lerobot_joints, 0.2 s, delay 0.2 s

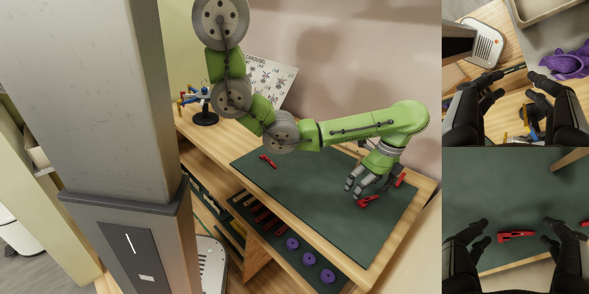R joints 87 8 32 68 128 138 104, 104 -660 47, 0 0 -100, 44 -90 0, 91, tips 18 -54 147, 18 54 147, -18 54 147, -18 -54 147. L joints -3 -60 88 90 114 159 -41, 337 170 157, 2 -5 -100, 91 41 0, 39, tips 18 27 147, 18 -27 146, -18 -27 147, -18 27 146. Torso joints 745. Base. Camera -433 -276 558, 79 12 -60, 16 -99 0
{"right_j1.pos": 87.2, "right_j2.pos": 8.3, "right_j3.pos": 31.5, "right_j4.pos": 68.3, "right_j5.pos": 127.6, "right_j6.pos": 138.0, "right_j7.pos": 104.4, "right_grip.pos": 72, "right_thumb_x.pos": 18.4, "right_thumb_y.pos": -53.5, "right_thumb_z.pos": 146.9, "right_index_x.pos": 18.4, "right_index_y.pos": 53.7, "right_index_z.pos": 146.9, "right_middle_x.pos": -18.4, "right_middle_y.pos": 53.9, "right_middle_z.pos": 147.0, "right_ring_x.pos": -18.4, "right_ring_y.pos": -53.7, "right_ring_z.pos": 146.8, "left_j1.pos": -3.2, "left_j2.pos": -60.1, "left_j3.pos": 88.0, "left_j4.pos": 90.3, "left_j5.pos": 113.7, "left_j6.pos": 158.7, "left_j7.pos": -40.6, "left_grip.pos": 31, "left_thumb_x.pos": 18.4, "left_thumb_y.pos": 27.4, "left_thumb_z.pos": 146.6, "left_index_x.pos": 18.4, "left_index_y.pos": -27.2, "left_index_z.pos": 146.4, "left_middle_x.pos": -18.4, "left_middle_y.pos": -27.1, "left_middle_z.pos": 146.7, "left_ring_x.pos": -18.4, "left_ring_y.pos": 26.9, "left_ring_z.pos": 146.2, "t1.pos": 745.0, "forward.pos": 0.0, "left.pos": 0.0, "turn_left.pos": 0.0}

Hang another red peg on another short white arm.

{"right_j1.pos": 87.5, "right_j2.pos": 7.1, "right_j3.pos": 33.3, "right_j4.pos": 67.8, "right_j5.pos": 127.2, "right_j6.pos": 138.5, "right_j7.pos": 96.3, "right_grip.pos": 54, "right_thumb_x.pos": 18.4, "right_thumb_y.pos": -41.1, "right_thumb_z.pos": 146.9, "right_index_x.pos": 18.4, "right_index_y.pos": 41.7, "right_index_z.pos": 146.9, "right_middle_x.pos": -18.4, "right_middle_y.pos": 42.0, "right_middle_z.pos": 147.0, "right_ring_x.pos": -18.4, "right_ring_y.pos": -40.7, "right_ring_z.pos": 146.7, "left_j1.pos": -3.2, "left_j2.pos": -60.1, "left_j3.pos": 88.0, "left_j4.pos": 90.3, "left_j5.pos": 113.7, "left_j6.pos": 158.7, "left_j7.pos": -40.7, "left_grip.pos": 31, "left_thumb_x.pos": 18.4, "left_thumb_y.pos": 28.3, "left_thumb_z.pos": 146.0, "left_index_x.pos": 18.4, "left_index_y.pos": -27.3, "left_index_z.pos": 146.4, "left_middle_x.pos": -18.4, "left_middle_y.pos": -27.5, "left_middle_z.pos": 146.6, "left_ring_x.pos": -18.4, "left_ring_y.pos": 27.2, "left_ring_z.pos": 146.3, "t1.pos": 745.0, "forward.pos": 0.1, "left.pos": 0.0, "turn_left.pos": 0.0}
